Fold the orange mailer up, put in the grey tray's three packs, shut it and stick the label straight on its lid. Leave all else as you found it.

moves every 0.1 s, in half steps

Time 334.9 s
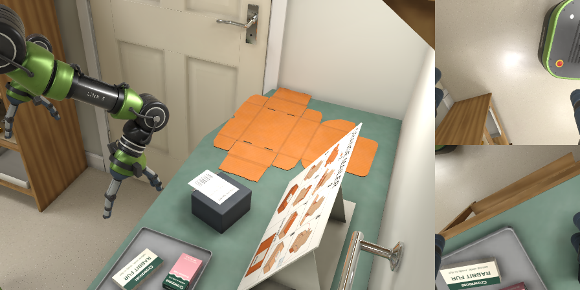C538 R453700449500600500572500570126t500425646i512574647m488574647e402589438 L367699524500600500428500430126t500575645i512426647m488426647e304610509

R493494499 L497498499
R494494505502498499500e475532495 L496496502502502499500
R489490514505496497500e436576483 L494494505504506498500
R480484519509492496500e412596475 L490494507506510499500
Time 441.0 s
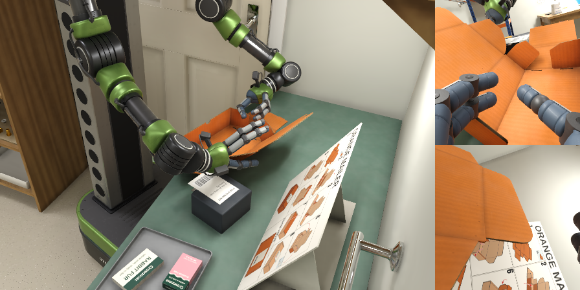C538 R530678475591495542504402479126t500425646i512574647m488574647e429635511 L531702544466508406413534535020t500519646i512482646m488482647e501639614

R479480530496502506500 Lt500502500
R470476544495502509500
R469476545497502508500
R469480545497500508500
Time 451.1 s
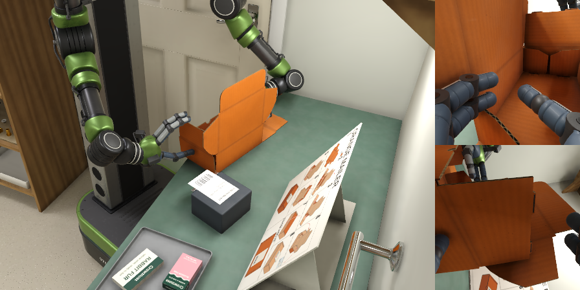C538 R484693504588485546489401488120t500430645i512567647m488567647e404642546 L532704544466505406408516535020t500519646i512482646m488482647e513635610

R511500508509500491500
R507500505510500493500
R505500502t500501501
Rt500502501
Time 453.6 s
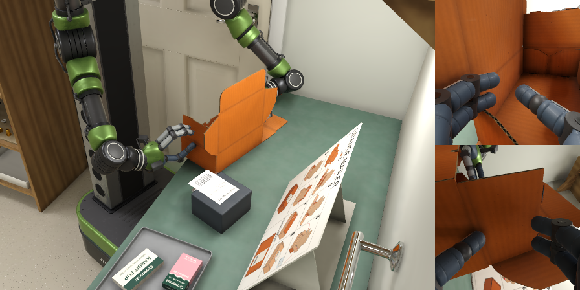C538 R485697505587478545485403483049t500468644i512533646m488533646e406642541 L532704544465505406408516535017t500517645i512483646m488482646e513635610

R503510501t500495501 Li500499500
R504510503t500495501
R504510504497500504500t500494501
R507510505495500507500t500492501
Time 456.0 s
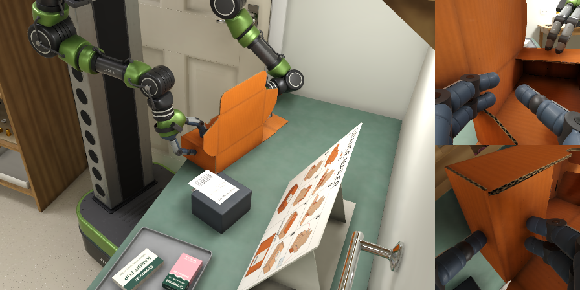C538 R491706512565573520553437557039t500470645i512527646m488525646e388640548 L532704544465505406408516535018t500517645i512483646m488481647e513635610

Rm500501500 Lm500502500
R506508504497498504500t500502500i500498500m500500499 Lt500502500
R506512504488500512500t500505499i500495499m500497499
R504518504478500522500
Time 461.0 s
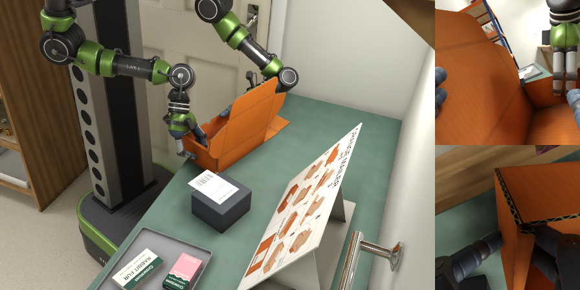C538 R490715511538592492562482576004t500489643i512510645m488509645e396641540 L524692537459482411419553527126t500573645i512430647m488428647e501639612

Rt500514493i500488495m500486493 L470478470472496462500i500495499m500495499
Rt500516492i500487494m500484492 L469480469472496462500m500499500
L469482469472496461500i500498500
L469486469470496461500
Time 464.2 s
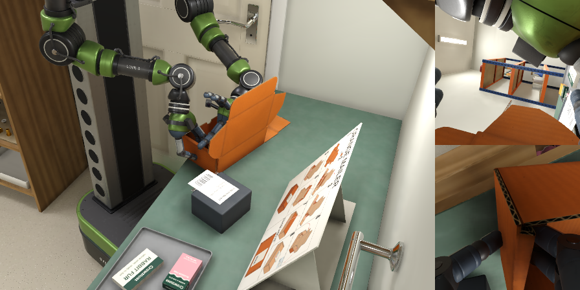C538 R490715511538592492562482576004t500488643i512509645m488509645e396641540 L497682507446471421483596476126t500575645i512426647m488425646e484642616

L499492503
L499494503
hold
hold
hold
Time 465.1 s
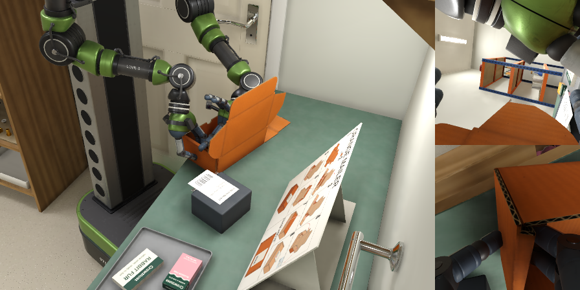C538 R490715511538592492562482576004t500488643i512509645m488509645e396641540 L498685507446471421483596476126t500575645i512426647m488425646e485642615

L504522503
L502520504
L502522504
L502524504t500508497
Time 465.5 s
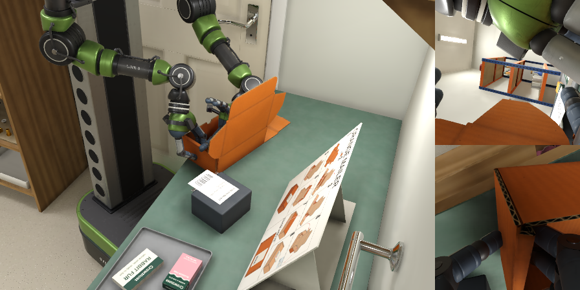C538 R490715511538592492562482577004t500488643i512509645m488509645e396641540 L498687507446470421483595475122t500564649i512426647m488425646e486641613

L502526504t500512495
L502526504t500517493
L502524504t500522491
Lt500527490
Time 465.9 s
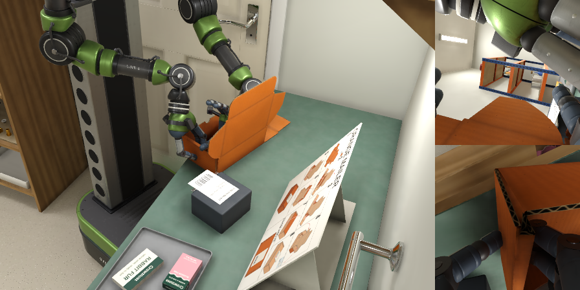C538 R490715511538592491562482577004t500488643i512509645m488509645e396641540 L499689507446469421482595475115t500558651i512426647m488425646e488641612

Lt500531488
Lt500533486
Lt500535483
Lt500537481
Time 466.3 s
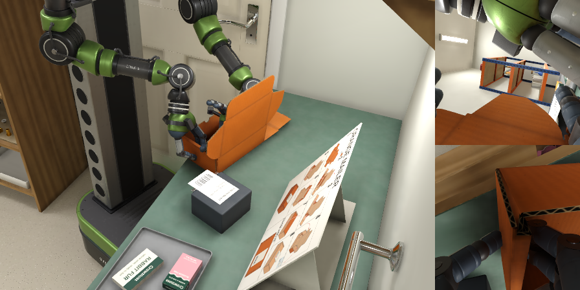C538 R490715511538592491562482576004t500488643i512509645m488509645e396641540 L499689507446469421482595475119t500561650i512426647m488425646e488641612

Lt500539480
Rt500516493m500483492 L496516502t500540478
L496504502506500495500t500541476
L496490502508500494500t500539476
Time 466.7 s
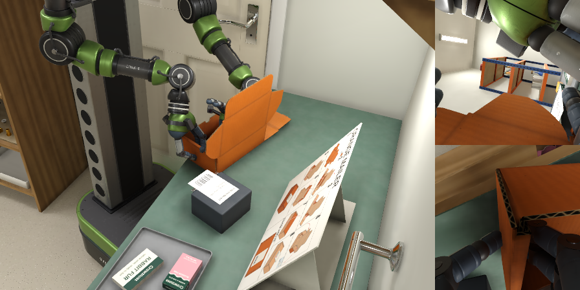C538 R490716511538592491562482576004t500489643i512510645m488509645e396641540 L499687507446470421483595476126t500569647i512426647m488425646e487641612

L498478505509500491500
L501472511511500490500t500532480
Rm500482490 L504470516513500489500
L509468522513500491500t500518488
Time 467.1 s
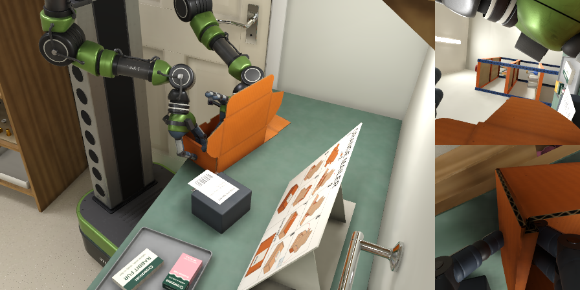C538 R490716511538592492562482577004t500490642i512511646m488510646e396642540 L499681508445476420487597480126t500591637i512426647m488425646e483642617

L508478521512500492500t500510492
Rt500513494i500485493m500481489 Lt500504497
Lt500499501
Lt500485510
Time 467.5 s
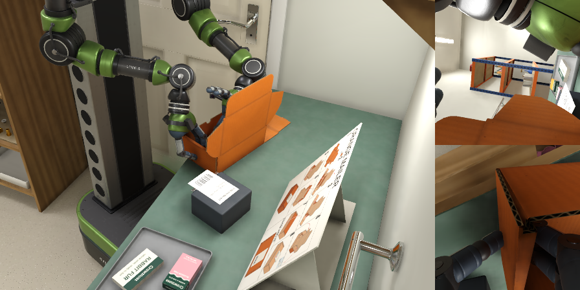C538 R490716511538592492562482577004t500490642i512510646m488510645e396641540 L500679510444481419489598484126t500596633i512426647m488425646e481642620

R498500501500500500500 Lt500480512
Lt500482510
Lt500489505
Rt500508497i500489495m500485492 L496500502
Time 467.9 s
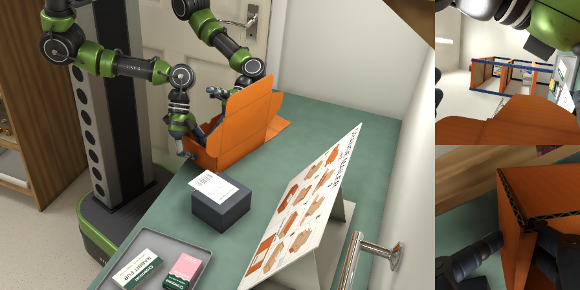C538 R490716511537592492562482577004t500489642i512510646m488510645e396641540 L500679510444481419490598484126t500577645i512426647m488425646e481642620

Rt500507498i500490496m500486493 Lt500498501
hold
hold
R504500500500496500500 L504498503502494499500
R510500497500490500500 L508496507502490499500
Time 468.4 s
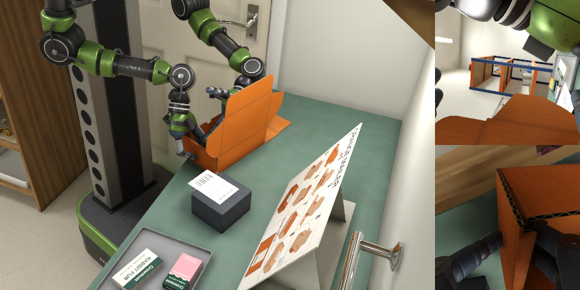C538 R490716511537592492561482577004t500489643i512510646m488510645e396641540 L500679510446482418490598485126t500575645i512426647m488425646e481642620

R516500496500486500500t500510496i500488495m500485492 L514494511504484498500
R519500497500484500500t500509497i500489495m500486493 L517494512504482498500
R521500498500482500500t500508497i500490495m500487493 L521494512504478498500
R523500497499480498500 L521496512504478498500
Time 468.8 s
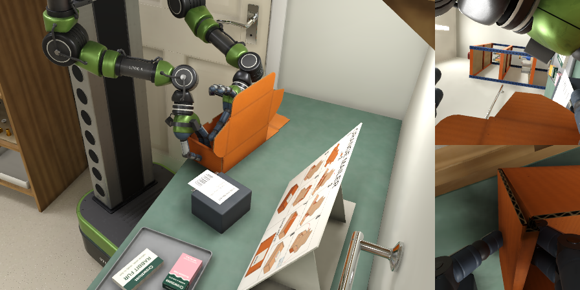C538 R494716510538593496553482583004t500489643i512511646m488509645e398642540 L504678512455484412493599486126t500575645i512426647m488425646e477642624

R525500497499478498500 L524494513504476498500
R527500496502476499500 L522496513505474497500
R531500496502474499500t500509497i500489495m500486493 L524494513505472497500
R533500495500474500500t500507498 L524494513504472498500
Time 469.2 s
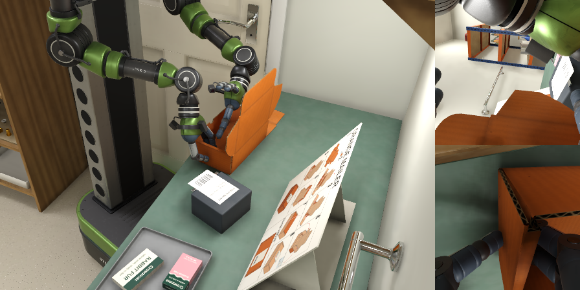C538 R499716510538592502540482590004t500489643i512511646m488509645e401642540 L508678513469488406496599488126t500575645i512426647m488425646e473641630

R533500495499474498500m500487493 L526494512504472498500
R533500495499474498500t500508497m500486493 L526494512504472498500
R534500492500472500500m500487493 L525496510504470498500
R535500489500472500500 L525496505504470500500
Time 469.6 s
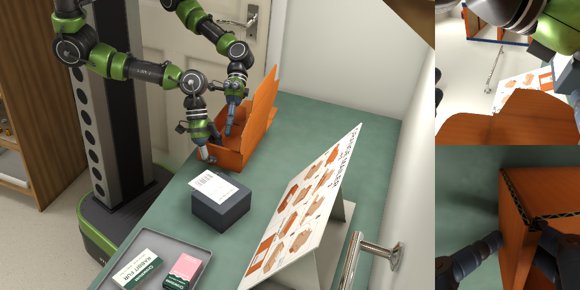C538 R504716509537592507527482595004t500489643i512511646m488509645e405642539 L513677515483490402498599490126t500575645i512426647m488425646e469640634

R536500487500472500500i500488495m500486493 L523496502504470500500
R535500485501474497500t500507498i500489495m500487493 L522496500504470500500
R534500483501474497500t500508498i500488495m500486493 L521494496504470500500
R533500481499474498500t500507498i500489495m500487493 L520496495504470500500
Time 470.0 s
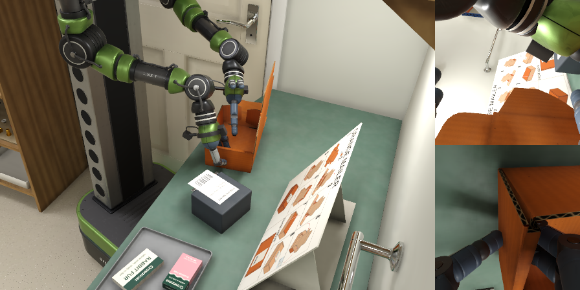C538 R511716506536592514509481598004t500489643i512511646m488509645e411642538 L518677515503493400500600493126t500575645i512426647m488425646e467640638

R530500480500474500500 L519494493504472500500
R529500481500474500500 L515494495504474500500
R527500482500476500500 L514494493504474500500
R528500484500478500500 L513496494504476500500
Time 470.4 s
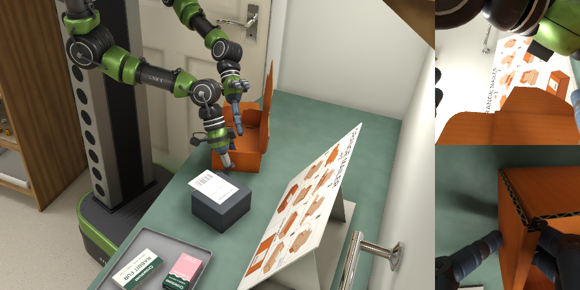C538 R516716503533592519496482598004t500488643i512511646m488509645e416641536 L521676514517496402501600496126t500575645i512426647m488425646e468639641

R524500486500480500500t500509497m500486493 L511496495504478500500
R522500487502482499500t500508497m500487493 L509496496504478500500
R519500488499484498500 L507494496505480502500
R517500489499486498500t500510496i500487494m500485492 L505494497505484502500
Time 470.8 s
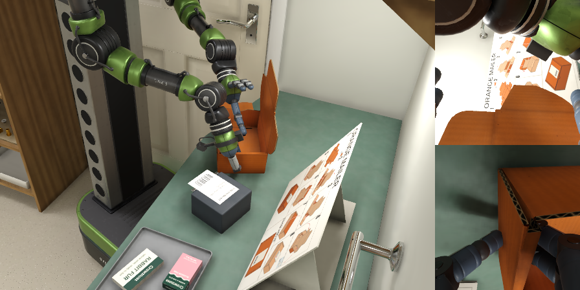C538 R520716500531592523484482597004t500489643i512511646m488509645e421641534 L524676513531499405500600499126t500575645i512426647m488425646e470639642

R510500493t500508497i500488495m500486493 L504494500503490501500
R505500497t500507498i500489495m500487494
hold
Rt500510496i500488494m500485492 L498500501500498500500
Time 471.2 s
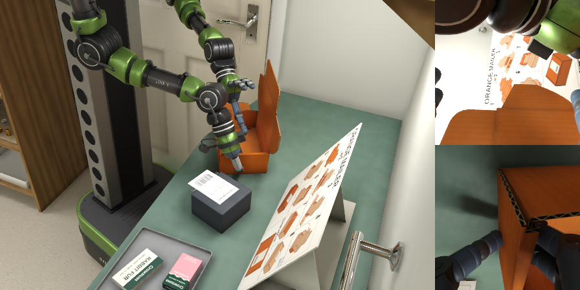C538 R521716500531592523481482597004t500488643i512510646m488509645e422640533 L524675513534500406500600500126t500575645i512426647m488425646e471639642

Rt500512495i500486493m500483491
Rt500514493i500484492m500482490
Rt500514494
hold
Rt500511496i500486494m500484492
R498500501t500513494i500484492m500482490 L500498500500502500500 B500499502
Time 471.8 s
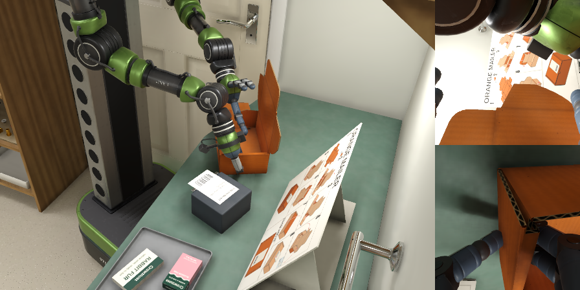C538 R521716500531592523481482597004t500489643i512510645m488509645e422640533 L524675512535500406500600500126t500575645i512426647m488425646e471639642

Rt500508498i500488495m500486493 B500498503
R497500499502502499500i500489495 L499498498500502500500 B499497504
R496500497 L498500496500502500500 B499496505
R496500497500504500500t500511496i500487494m500485492 L498500496500504500500 B499495507
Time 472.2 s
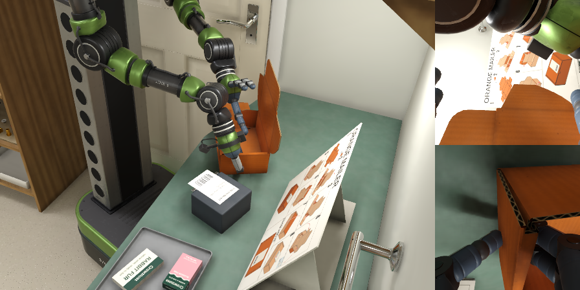C538 R522716500531592524481482596004t500488643i512510645m488509645e422640532 L524675513534500406500600500126t500575645i512426647m488425646e469639641

R496502496500504500500t500510496i500488494 L497498495 B499494509
R497502495500504500500t500509497i500489495m500486493 L499498494500504500500 B498494510
R497500495502504499500t500511496i500487494m500485492 L499498494500506500500 B498493510
R497500495500506500500t500513495i500485493m500483491 L499500494500506500500 B498492511
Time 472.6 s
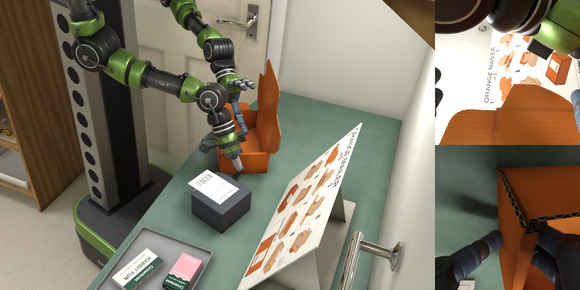C538 R522716500531592524480482596004t500488643i512510645m488509645e421640531 L524675513535500406500600500126t500575645i512426647m488425646e466640640

R496500496500506500500t500514494m500482491 L499498494500506500500 B498491513
R495500494500508500500t500512495i500486493m500484491 L498498492500506500500 B498491514
R495500494500508500500t500514494i500485493m500482491 L500498491500508500500 B498490515
R496500491500508500500 L500500491500508500500 B497489516
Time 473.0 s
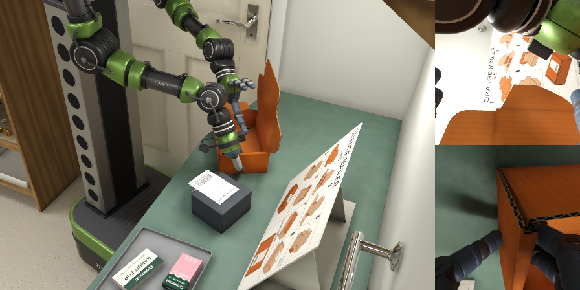C538 R522716500531592523481482596004t500489643i512510645m488509645e421640528 L525675513535500406500600500126t500575645i512426647m488425646e461640637

R496500491500508500500 L500500491500508500500 B497488517
R496500491502508499500m500482490 L497500490500508500500 B497488518
R495500489502510499500 L499498489500510500500 B497487519
R495500489500510500500t500512495i500486493m500484491 L501498488500510500500 B497487520
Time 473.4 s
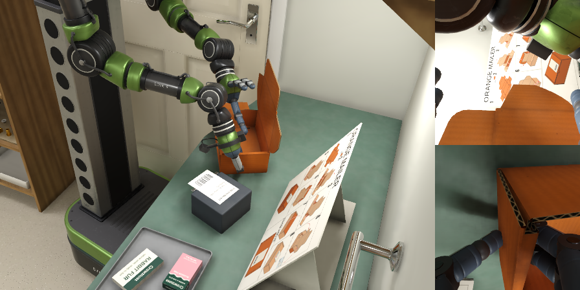C538 R522716500531592524480482596004t500489643i512510645m488509645e420640524 L524675513535500406500600500126t500575645i512426647m488425646e455640634

R495500489500510500500t500514494i500485492m500482490 L501498488499510498500 B497486521
R495500489500510500500t500512495i500486493m500484491 L500500487500510500500 B497486521
R495500489501510502500t500514494i500485493m500482491 L500500487500510500500 B497485522
R494500487501510502500m500482490 L500498487500512500500 B497485523
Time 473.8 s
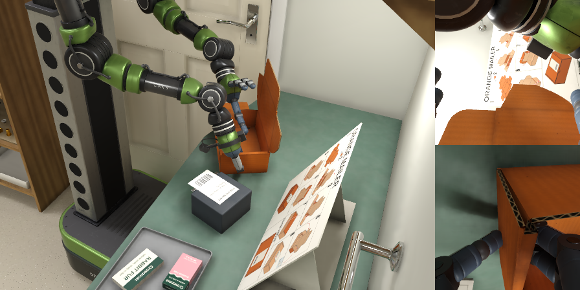C538 R522716501531592524480482596004t500488643i512510645m488509645e419641520 L525675513535500406500600500126t500575645i512426647m488425646e449641629

R494500487500512500500 L500498487500512500500 B497484523
R494500487502512499500 L499498485500512500500 B496484523
R494500487500512500500t500512495i500486493m500484491 L499498485500512500500 B496484524
R494500487500512500500t500508497i500489495m500486493 L499498485500512500500 B496484525
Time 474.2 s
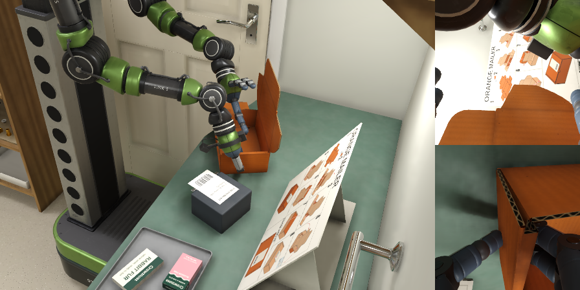C538 R522716501530592524480482596004t500489643i512510645m488509645e418641515 L525675513535500406500600500126t500575645i512426647m488425646e443641624

R494500487500512500500t500511496i500487494m500485492 L500500487500512500500 B497483525
R496500487500512500500t500513495i500486493m500483491 L502498486500512500500 B496483525
R495502485500512500500t500511496i500487494m500485492 L501500484500512500500 B496483525
R493500486500512500500t500513495i500486493m500483491 L499500485500512500500 B496483525
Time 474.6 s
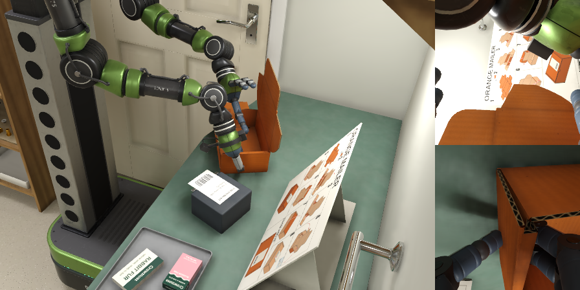C538 R522716501530592524480482596004t500488643i512510645m488509645e418641510 L525675514535500406500600500126t500575645i512426647m488425646e438642618

R494500487500512500500t500514494i500485493 L499498485500512500500 B497483525
R494500487502512499500 L501498484500514500500 B496483525
R494500487502512499500 L501500484500514500500 B496483526
R493500486500512500500t500512495i500487493m500484491 L499498485500512500500 B496483526
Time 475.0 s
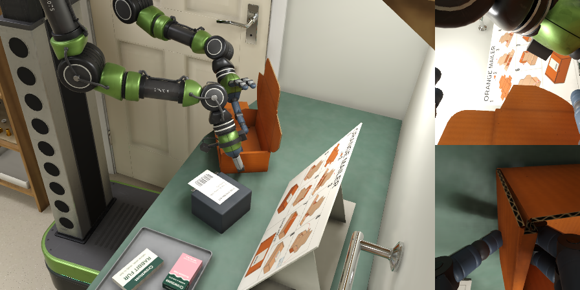C538 R522716501531592524480482596004t500488643i512510645m488509645e417641505 L525675514535500406500600500126t500575645i512426647m488425646e433642612

R493500486500512500500t500514494i500485493m500482490 L499498485500512500500 B497483525
R494500487500512500500t500512495i500487493m500484491 L500500487500512500500 B496483524
R494500487500512500500t500507498i500490496m500487494 L502498486500512500500 B496483524
R494500487500512500500t500508497i500489495m500486493 L499498485500512500500 B496484524
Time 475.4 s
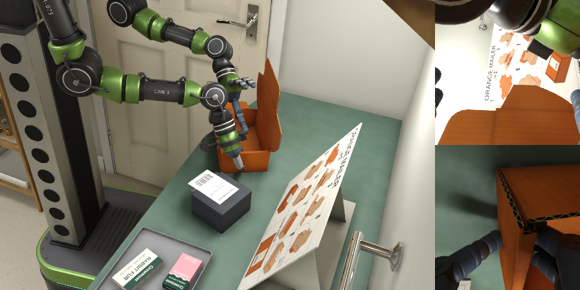C538 R522716502531592524480482596004t500488643i512510645m488509645e418641500 L525675514535500406500600500126t500575645i512426647m488425646e430642606

R494500487500512500500t500511496i500488494m500485492 L499498485502512499500 B497484524
R494502487500512500500t500514494i500486493m500483491 L500498487500512500500 B497485523
R494502487500512500500t500515494i500485493 L501500488500512500500 B497485522
R495500489500510500500 L500500487500510500500 B497485521
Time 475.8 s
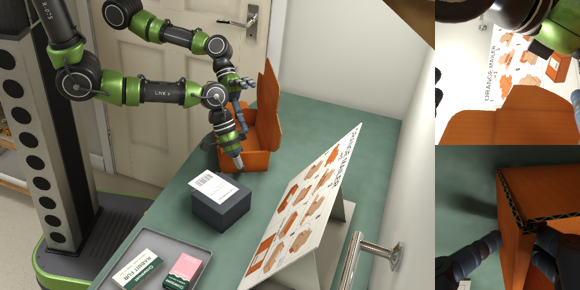C538 R522716502531592523480482596004t500488643i512510645m488509645e418641495 L525675514535500406500600500126t500575645i512426647m488425646e427642600

R495500489501510502500m500482490 L500498487500510500500 B497486521
R496500488503510501500 L500498487500510500500 B497487521
R495500489502510499500 L499500489500510500500 B497487520
R496500491500510500500t500512496i500487494m500484492 L500498491499510498500 B497487518
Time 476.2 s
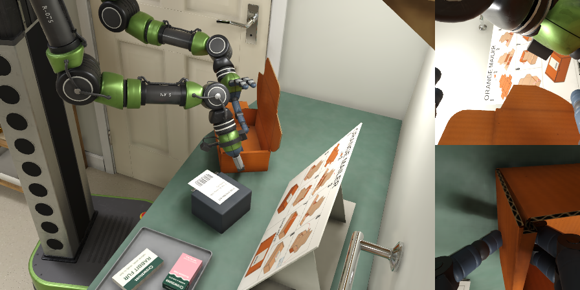C538 R522716502530592524480481596004t500488643i512509645m488509645e419641491 L525675515535500406500600500126t500575645i512426647m488425646e425642595

R496500491500508500500t500513494i500486493m500483491 L499498489500508500500 B497488517
R496500491500508500500t500514494i500485493 L499498489500508500500 B497489517
R496500491500508500500t500515494 L499498489500508500500 B497489516
R495500494500508500500m500482490 L500498491500508500500 B498490515
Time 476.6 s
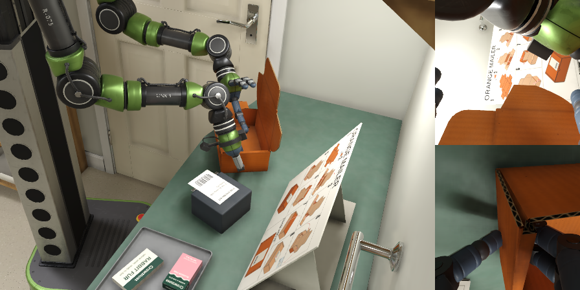C538 R522716502531592524480482596004t500488643i512509645m488509645e420641487 L525675515535500406500600500126t500575645i512426647m488425646e424641591

R495500494500506500500 L501500493500508500500 B498491514
R496500493500506500500t500512495i500487494m500484492 L499500494500506500500 B498492512
R497500495500506500500t500509497i500490495m500487493 L499500494500506500500 B498492511
R496500496t500511496i500488494m500485492 L497498495 B499493510
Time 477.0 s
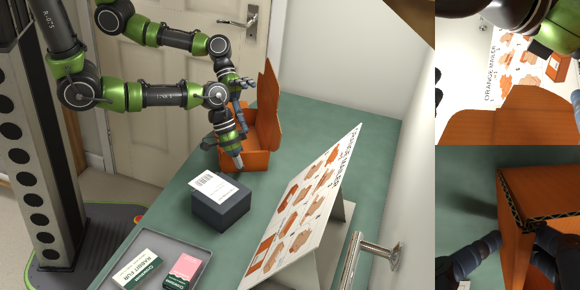C538 R522716502530592523481482596004t500488643i512510645m488509645e420641485 L525675515535500406500600500126t500575645i512426647m488425646e423641588

R497500495502504499500t500514494i500486493m500483491 L499498494500504500500 B499494509
R498502496502504499500t500515494i500485493 L500498496500504500500 B499495508
R498500496 L500498496500504500500 B499496507
R499500498500502500500 B499497505
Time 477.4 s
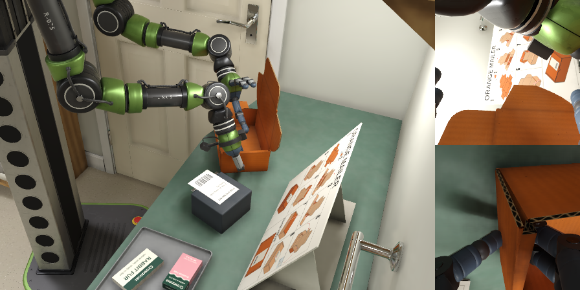C538 R522716502531592524481482596004t500488643i512509645m488509645e421641483 L525675515535500406500600500126t500575645i512426647m488425646e423641587

R497500499500502500500 L497500499500502500500 B499497504
hold
hold
hold
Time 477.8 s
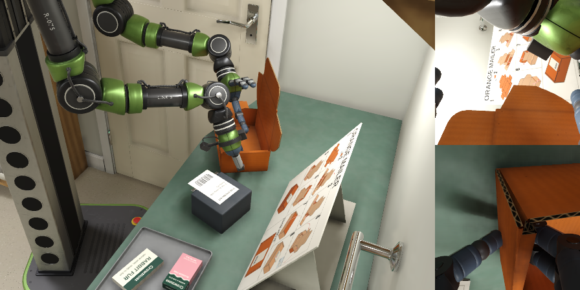C538 R522716502531592524481482596004t500488643i512510645m488509645e421641483 L525675515534500406500600500126t500575645i512426647m488425646e423641586

R498498501 L496498506
R497498499 L493498535
R497498495 L487496569
R496498491t500509497i500489495m500486493 L482496594
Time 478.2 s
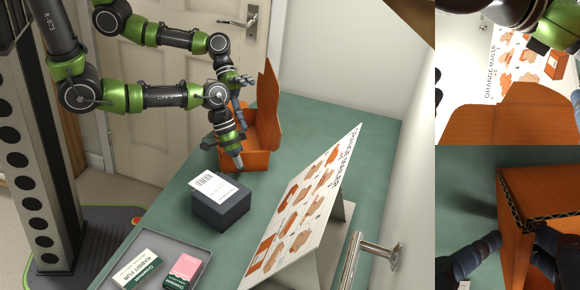C538 R522716502531592524481482596004t500488643i512509645m488509645e421641483 L524675520534500406500600500126t500575645i512426647m488426646e421641587

R496498491t500508498i500491496m500487494 L479494602502498499500
R495500489500502500500 L479494602504498500500
R495500489t500508497 L480496599506498499500
R495500489 L480498599507498501500
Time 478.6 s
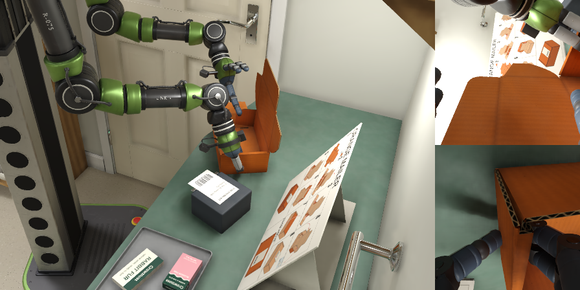C538 R522715500531592523481482597005t500488644i512510645m488509645e420641482 L521674538535502406500600502126t500575645i512426647m488426646e416642590

R496500491 L479500597507496501500
L474502596507496501500
L468508594506496499500
Rt500511496i500489495m500485492 L461518588506498499500
